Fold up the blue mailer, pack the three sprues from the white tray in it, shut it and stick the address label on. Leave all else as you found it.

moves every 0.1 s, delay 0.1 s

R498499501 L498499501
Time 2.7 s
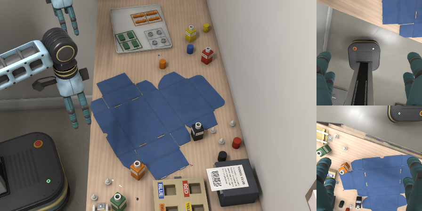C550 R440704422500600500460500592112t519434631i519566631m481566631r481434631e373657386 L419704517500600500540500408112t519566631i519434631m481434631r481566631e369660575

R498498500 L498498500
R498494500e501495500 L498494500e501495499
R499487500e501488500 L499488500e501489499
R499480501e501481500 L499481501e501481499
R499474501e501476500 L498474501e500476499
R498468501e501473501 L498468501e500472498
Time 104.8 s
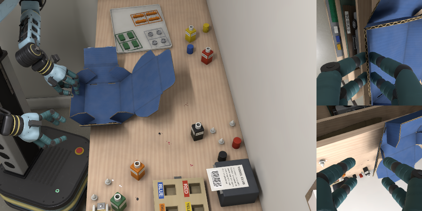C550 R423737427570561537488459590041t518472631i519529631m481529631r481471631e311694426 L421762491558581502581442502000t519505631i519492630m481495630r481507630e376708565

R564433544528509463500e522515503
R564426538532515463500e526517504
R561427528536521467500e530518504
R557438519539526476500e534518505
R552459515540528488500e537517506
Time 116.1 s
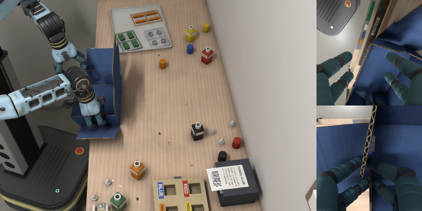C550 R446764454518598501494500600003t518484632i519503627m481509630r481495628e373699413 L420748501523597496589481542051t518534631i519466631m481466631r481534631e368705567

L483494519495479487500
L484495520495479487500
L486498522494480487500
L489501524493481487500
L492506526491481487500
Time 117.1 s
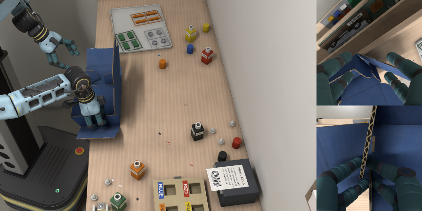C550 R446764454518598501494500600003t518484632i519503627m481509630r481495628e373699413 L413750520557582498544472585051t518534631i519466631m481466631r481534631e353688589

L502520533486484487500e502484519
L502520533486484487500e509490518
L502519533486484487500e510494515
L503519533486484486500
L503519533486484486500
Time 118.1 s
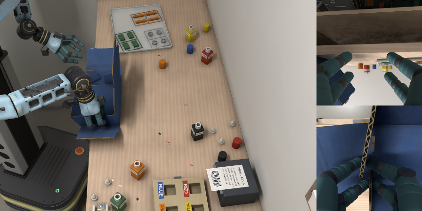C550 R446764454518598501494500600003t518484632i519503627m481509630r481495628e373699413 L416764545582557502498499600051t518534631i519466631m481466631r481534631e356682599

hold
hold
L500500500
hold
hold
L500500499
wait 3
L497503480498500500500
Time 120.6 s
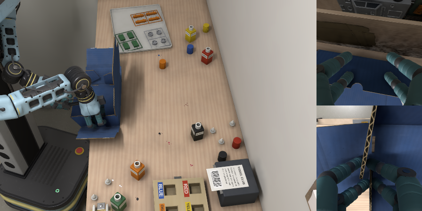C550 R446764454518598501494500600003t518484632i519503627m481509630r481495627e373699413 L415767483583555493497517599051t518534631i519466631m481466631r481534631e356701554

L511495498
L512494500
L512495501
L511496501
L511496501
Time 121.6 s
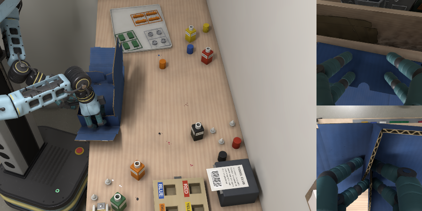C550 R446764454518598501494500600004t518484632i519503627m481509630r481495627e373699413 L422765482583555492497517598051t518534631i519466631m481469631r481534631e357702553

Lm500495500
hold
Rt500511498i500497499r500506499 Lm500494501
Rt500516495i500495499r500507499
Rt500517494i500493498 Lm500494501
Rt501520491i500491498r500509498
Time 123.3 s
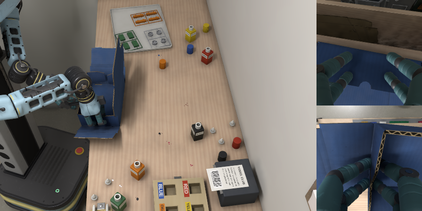C550 R446764454518598501494500600000t519499628i519512631m481509630r481495629e373699413 L422764482583555492497517598051t518534631i519466631m481464631r481534631e358702553

L488500510m500501500
L493500522501501500500m500502500
L498500536502502500500
L501500549503502500500
L501499558503502500500
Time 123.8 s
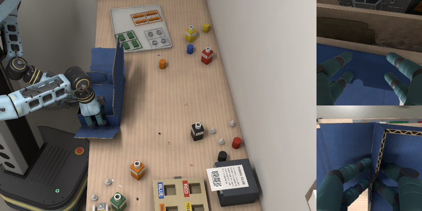C550 R446764454518598502494500600000t519499628i519512632m481509630r481495629e373699413 L419764488583555492498517599051t518534631i519466631m481465631r481534631e355701559

L501499563504502500500
L502498566504503499500
L502498565504503499500
L503497564504502499500
L506494561505501499500
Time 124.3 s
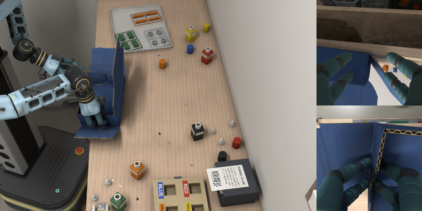C550 R446764454518598502494500600000t519499628i519512632m481509630r481495630e373699413 L419764512582556491502512599051t518534631i519466631m481465631r481534631e355695580

L509490558506501499500
L512485556507500499500
L514482555508500499500
L512483545
L508489528504500499500
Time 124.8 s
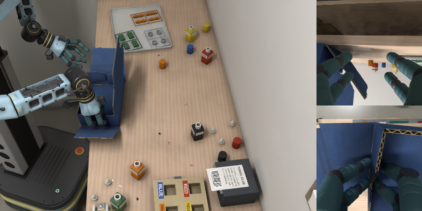C550 R446764454518598501494500600000t519499628i519512632m481509630r481495630e373699413 L423760536582556494504504600051t518534631i519466631m481465631r481534631e357685598

hold
hold
L500499501
hold
hold
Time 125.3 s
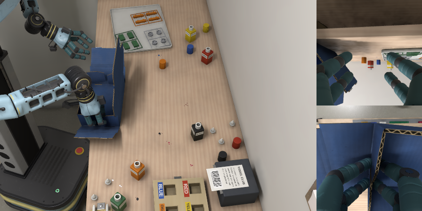C550 R446764454518598501494500600000t519499628i519512632m481509630r481495630e373699413 L425758543583556496504501600051t518534631i519466631m481465631r481534631e359681603

L512499499
L522499498
L526498498
L522498497500500499500
L515494494500500496500
L508491488500500494500
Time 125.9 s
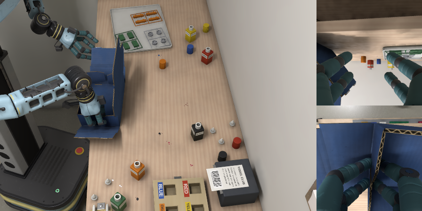C550 R446764454518598501494500600000t519499628i519512632m481509630r481495630e373699413 L432757543583556496504500600051t518534631i519466631m481465631r481534631e361683602

L504487481500500494500
L502484474499500496500
L502482471495500500500
L501482470491500503500
L502483473487501505500
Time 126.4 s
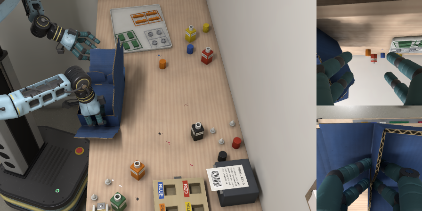C550 R446764454518598501494500600000t519499628i519512632m481509630r481495630e373699413 L434752535586551496504501600051t518534631i519466631m481466631r481534631e360686598

L504486478484501506500
L507489483481501506500
L510491486478501506500
L512492488476502506500
L513492489476502505500
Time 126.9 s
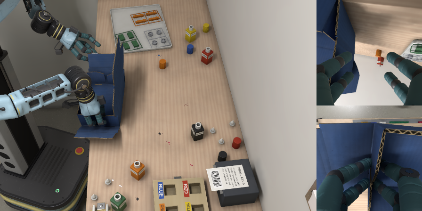C550 R446764454518598501494500600000t519499628i519512632m481509630r481495630e373699413 L436747526582555484504524597051t518534631i519466631m481466631r481534631e361686599

L513493490477502505500i500499500
L512493490480502504500
L509494488486502504500
L507495486491502504500i500498500
L505496484495502504500
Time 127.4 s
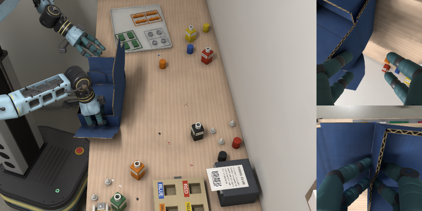C550 R446764455518598501494500600000t519499628i519512632m481509630r481495630e373699413 L441744522578553465504551586051t518534631i519467631m481466631r481534631e366685603

L504496483497502503500i500497501
L503498483498502503500
L503500484499502503500i500496501
L503503484499502504500i500495501
L503505484500503504500i500494501
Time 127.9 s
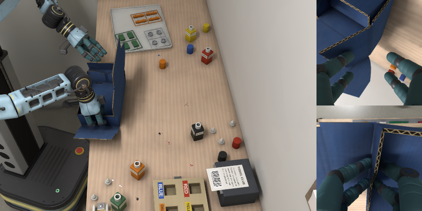C550 R446764455518598501494500600000t519499628i519512632m481509630r481495630e373699413 L443743516574555461503556583049t518534631i519469631m481466631r481534631e369688601

L503507484500503504500i500493501
L503509485500504505500i500493500
L502511487500504506500i500493500
L502512489501504506500i500494500
L501508492
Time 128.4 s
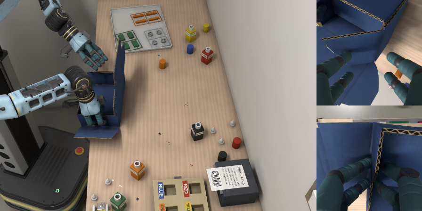C550 R446764455518598501494500600000t519499628i519512632m481509630r481495630e373699413 L444746510569559457503556583052t518534631i519465631m481466631r481534631e375692599

L501505495i500496500
Li500498500
hold
hold
L500505498500502502500i500500501
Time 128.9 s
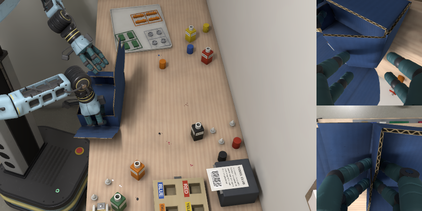C550 R446764455518598501494500600000t519499628i519512632m481509630r481495630e373699413 L444748508566561456503556583055t518534631i519463631m481466631r481534631e378693599

L502510497501503505500i500501500
L503514496504505507500
L503515494507506509500i500503500
L503514493511506509500i500504500
L503511493514505509500i500505500
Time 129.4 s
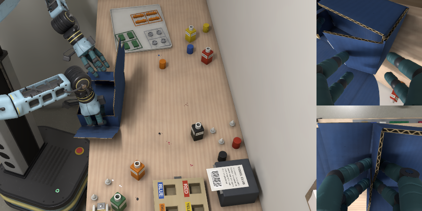C550 R446764455518598501494500600000t519499628i519512632m481509630r481495630e373699413 L445751507561565455503555584056t518534631i519461631m481466631r481534631e383694599

L502507493517504509500i500506500
L502505493519504509500
L501505494519504509500i500505500
L501506494518504508500
L500509495516503508500i500503500
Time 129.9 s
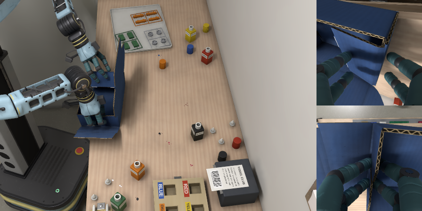C550 R446764455518598501494500600000t519499628i519512632m481509630r481495630e373699413 L446756504548582468503535594052t518534631i519466631m481466631r481534631e393698593

L500512495515502509500
L501516496514502509500i500501500
L501516496513502509500
L501512498510501506500
Li500500501
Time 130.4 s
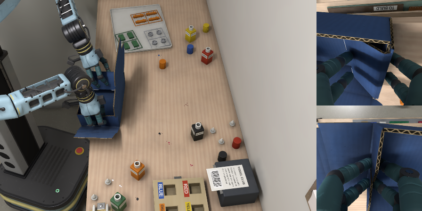C550 R446764454518598501494500600000t519499628i519512632m481509630r481495630e373699413 L446761503537592484504515599050t518534631i519468631m481466631r481534631e399703583

hold
L499501500501500501500
Li500500499
Li500500499
Lt500495500i500501499m500505500r500495500
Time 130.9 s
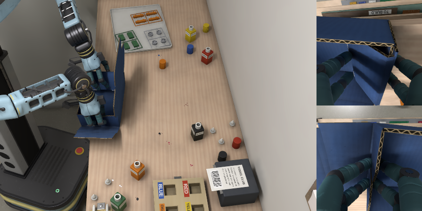C550 R446764454518598501494500600000t519499628i519512632m481509630r481495630e373699413 L446762503534594489504510599052t518534631i519466632m481466631r481534631e401704580

L500501502502500500500i500501500
L500501503503500499500t500498500i500501500m500505500r500495500
L499502503504500499500t500501500i500500501m500505500r500495500
L499502503505500499500m500505500r500495500
L500502503506500500500m500505500r500495500
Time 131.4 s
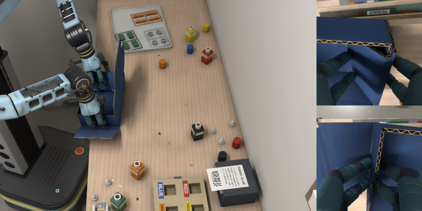C550 R446764455518598501494500600000t519499628i519512632m481509630r481495630e373699413 L446763503534594491504509600050t518531631i519465631m481470631r481530631e401704579

L500502503506500500500i500501500m500505500r500500499
L500502504506500500500i500500499m500505500r500501500
L500502504505500500500t500495499i500508499m500507498r500492498
L500501504505500500500t500494499i500510499m500509498r500490498
L500501504504500500500t500494499r500490498
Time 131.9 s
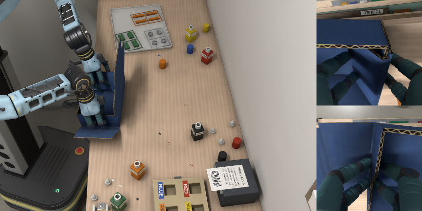C550 R446764454518598502494500600000t519499628i519512632m481509630r481495630e373699413 L446763505534594498504500600051t518532631i519465631m481475631r481526631e402705577

L499501504t500495500i500509499m500509498r500492499
L499500504t500494499i500509498m500510497r500490498
L499500504t500494499i500510498m500511497r500489497
L500499504499500500500t500493499i500510498m500512497r500488497
L500499503497500500500t500494499i500510498m500513496r500487496
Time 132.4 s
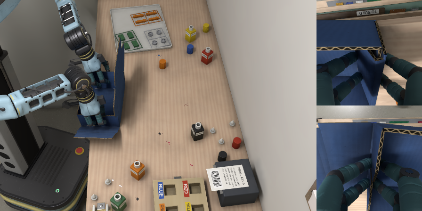C550 R446764454518598501494500600000t519499628i519512632m481509630r481495630e373699413 L446764506534594501504497600029t518522630i519477630m481483630r481517630e402705577

L500498503496500500500t500493499i500509498m500513496r500486496
L499498502496500500500t500494498i500508497m500513495r500486495
L499498502496500500500t500495499i500507498m500513495r500487495
L499499502496500500500i500506498m500513495r500486494
L500498502495500500500t500497499m500513494
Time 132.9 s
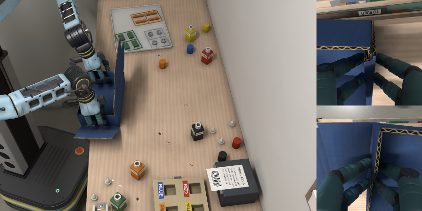C550 R446764455518598501494500600000t519499628i519512632m481509630r481495630e373699413 L446763507534594497504501600008t518513628i519489627m481490629r481511629e401704580

L500498502495500500500t500497499i500506498m500515493r500485493
L499498502495500500500t500496498i500506497m500516492r500484492
L499499503495500500500i500508497m500517491r500483492
L499498503495500500500t500495498i500509496m500519490r500483491
L500498502495500500500i500510495m500520489r500482490
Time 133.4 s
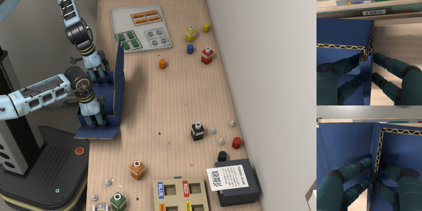C550 R446764454518598502494500600000t519499628i519512632m481509630r481495630e373699413 L446763508533594491504508600006t518511627i519490627m481490629r481510629e400702583

L500498502495500500500t500494498i500511495m500521489r500481490
Lt500494497i500511494m500522487r500480489
Lt500493497i500512494m500524487r500479489
Lt500492496i500514493m500525485r500478488
Li500515492m500526484r500478487
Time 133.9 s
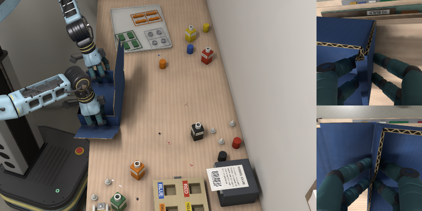C550 R446764455518598502494500600000t519499628i519512632m481509630r481495630e373699413 L446763508533593486504513599005t518511627i519490627m481489629r481509628e400701586

Lt500491496i500516491m500527483r500477486
Li500517491m500528482r500476486
Rt500501500i500486495m500492497r500503498 L499500501t500490496i500518490m500529481r500475485
R499502500t500501500i500495499m500497499r500501499 L499501500503500500500t500490495r500475484
R499501500t500499500i500501500m500501500r500499500 L499503499507500500500
R499500500t500499499i500504500m500504500r500498500 L499504498510499499500
R499497500t500497499i500506500m500506500r500496500 L498504497511499499500m500529481
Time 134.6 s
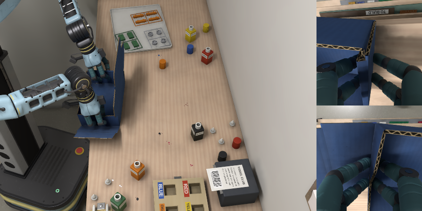C550 R446764454517598501494500600000t519497629i519512632m481509630r481493630e373699413 L447763508534593489504511599004t518511627i519491627m481490629r481509628e400702585

R497485500t500481501i500517499m500519500r500482501 L498502498509500499500r500474484
R495472500t500473503i500521499m500523501r500475501 L497501499505500500500
R492463500t500475502i500516499m500518501 L494500500502497500500
R490461499500500499500m500510500 L490500501501495500500r500473483
R484467496501500496500i500502500 L487500501500493500500i500517491
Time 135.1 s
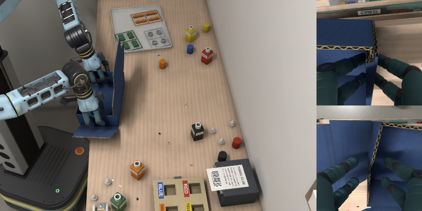C550 R445758454517598501493500600043t519473631i519532631m481530631r481472631e372698411 L446764508534594499503500600004t518511627i519491626m481491628r481510629e401704580

R476476491502500492500 L486499501500492500500
R463485485504501486500t500499500m500501500 L489499500
R452491480506501482500
R445493478507501479500 L496500500
R443494477507501477500
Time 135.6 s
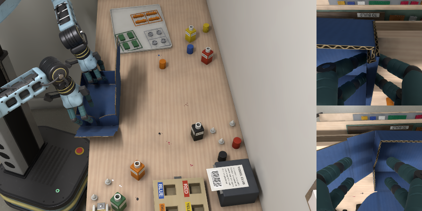C550 R435748450530595504494497600051t519467631i519534631m481534631r481467631e358694400 L442764508534594501494501600004t518511627i519491626m481491628r481510629e398705579

R450496478506501478500
R460501477505500480500
R477512472502499480500
R491523464500499480500
R502533456498500479500
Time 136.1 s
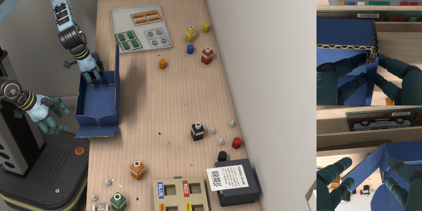C550 R418748440557582510495492599051t519466631i519534631m481534631r481466631e333677387 L441764508534594502494500600004t518511627i519491626m481491628r481510629e397705579

R507539450496500478500
R510542447495500477500
R508542448495500479500
R500534461496501487500
R493523477
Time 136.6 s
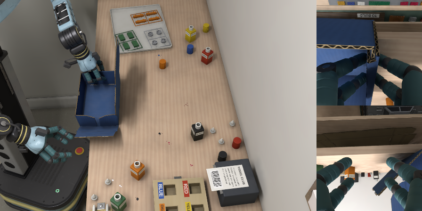C550 R424761421580560508492497600051t519466631i519534631m481534631r481466631e322682396 L442764508534594502494500600004t518511627i519491626m481491628r481510629e397705579

R493512490
hold
hold
hold
R500490506499502500500
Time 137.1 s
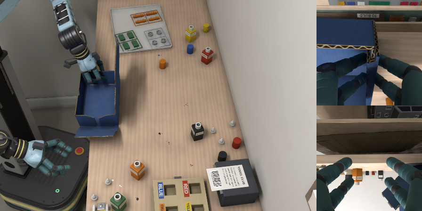C550 R422767415583556506493500600051t519466631i519534631m481534631r481466631e317688407 L442764508534594502494500600004t518511627i519491626m481491628r481510629e397705579

R501481511500503499500 L500502501
R504481512500503500500
R508487509 L500503501
R517493506500501500500
R523496503 Lt500490496i500515492r500472482
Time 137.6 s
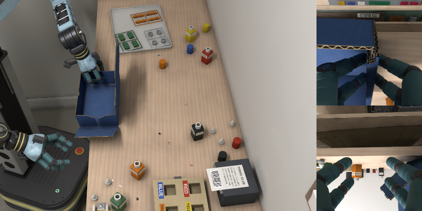C550 R423762418583556503496500600051t519466631i519534631m481534631r481466631e318685402 L442764508535594502494501600004t518511627i519492626m481491628r481510629e397705579

R521496503500500498500
R515494505500500497500
R508490510500500495500
R504485516500500494500
R501480524
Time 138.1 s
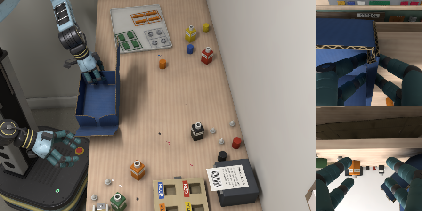C550 R430760419584554503497500600051t519466631i519534631m481534631r481466631e323688401 L442764508534594502494500600004t518511627i519492626m481491628r481510629e397705579

R501476530501500497500
R502475533504500500500
R503477533508500503500
R503481529513499505500
R503485524516499507500
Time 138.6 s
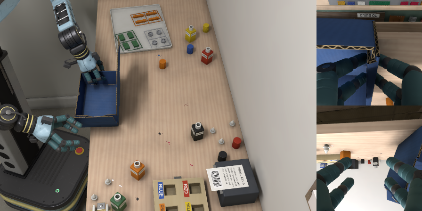C550 R431752429586551504497498600051t519466631i519534631m481534631r481466631e322687401 L442764508535594502494501600004t518511627i519492626m481491628r481510629e397705579

R506488519520498507500
R509491515522498506500
R513492512523498505500m500501500
R514492510524498505500
R514492510523498505500
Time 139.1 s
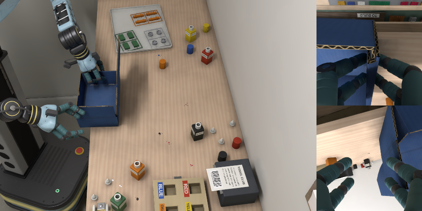C550 R434746439581555520497470595051t519466631i519534631m481534631r481466631e329684394 L442764508535594502494501600004t518511627i519492626m481491628r481510629e397705579

R512493510520498505500
R510494512515498504500
R508495514509498504500
R506495516505498503500i500501499
R505496517503498503500
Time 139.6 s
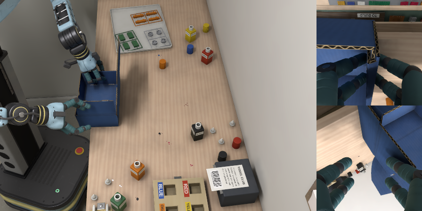C550 R438744443577553536497447585050t519466631i519533631m481534631r481466631e337681389 L442764508534594502494500600004t518511627i519492626m481491628r481510629e397705579

R504497517502498503500
R503500516501497504500i500503500
R503502516501497504500
R503505517500497504500i500505501
R503507516500497505500
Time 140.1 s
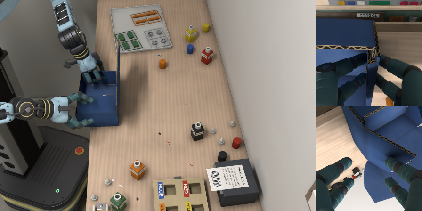C550 R440743449574555539497444583049t519466631i519531630m481534631r481466631e342681388 L442764508535594502494500600004t518511627i519492626m481491628r481510629e397705579

R503509516500497505500i500506501
R503511514500496506500
R503511513500496506500i500505501
R502508509i500505501
hold
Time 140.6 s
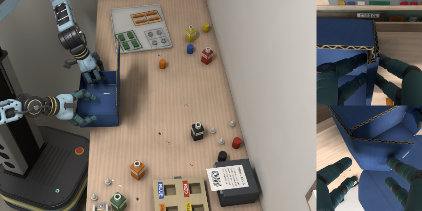C550 R441747455567560543497444583052t519466631i519534631m481534631r481466631e349683388 L442764508534594502494500600004t518511627i519492626m481491628r481510629e397705579

Li500514493r500471481
Ri500502500
Ri500501500
hold
R500501502
R501505502499498502500i500499500
R502510503498497504500
